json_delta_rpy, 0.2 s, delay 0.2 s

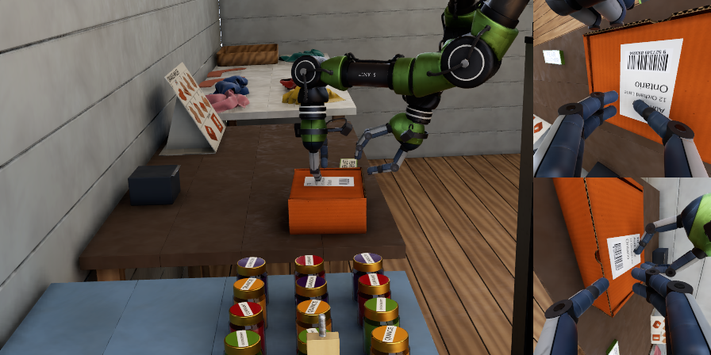R 331 -149 903, 75 -30 -59, 55 -22 81, 31, tips 0 -27 146, 12 21 147, -12 21 146. L 435 -186 890, -23 -44 -87, 39 77 -50, 21, tips 0 24 148, 12 -14 147, -12 -14 147. Base. Camera 975 1344 1326, -25 -93 -27, -96 27 -5

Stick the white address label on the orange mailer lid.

{"right": {"position": {"x": -27.0, "y": -7.9, "z": 15.2}, "grip": 0.21, "thumb": {"thumb_x": 0.0, "thumb_y": 1.1, "thumb_z": 0.0}}, "left": {"position": {"x": -18.2, "y": 6.6, "z": -7.8}, "grip": 0.13, "thumb": {"thumb_x": 0.0, "thumb_y": -13.7, "thumb_z": -2.6}}}
